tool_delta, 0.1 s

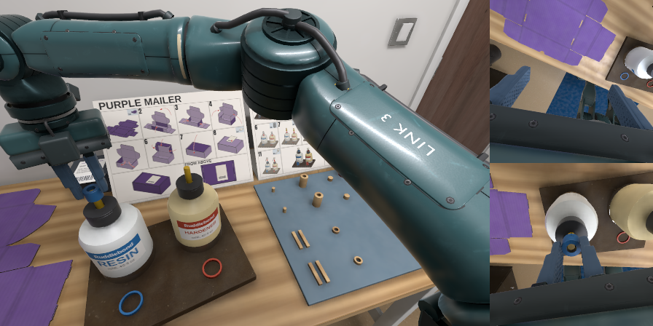R -259 251 272, 0 100 0, 86 0 52, 25. L -542 64 133, 0 100 0, 88 0 47, 110. Base. Head -19 36. Camera 487, 0 59 80, 100 0 0

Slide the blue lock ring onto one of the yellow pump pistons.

R500500506500500500494 E501500
